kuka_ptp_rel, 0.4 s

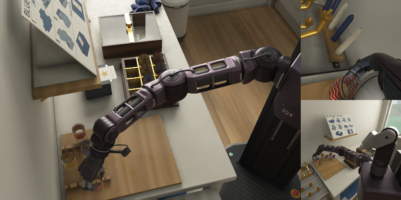R joints 78 47 -74 39 88 -52 -13, 650 -418 89, 0 0 -100, 100 4 0, 38, tips 13 15 105, 20 64 105, 5 65 105, -8 34 52, -17 34 47. Torso joints 593. Base. Camera 900 -5 1102, -49 -37 -79, -61 79 0

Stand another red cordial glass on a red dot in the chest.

PTP_REL {A1 7.63, A2 9.04, A3 -5.07, A4 14.47, A5 -0.19, A6 -5.51, A7 7.87}
GRIP(22.7)
SET_ring({ring_x 0.1, ring_y 0.0, ring_z -2.1})
SET_little({little_x -0.4, little_y 0.1, little_z -2.1})
SET_torso({t1 -1.3})
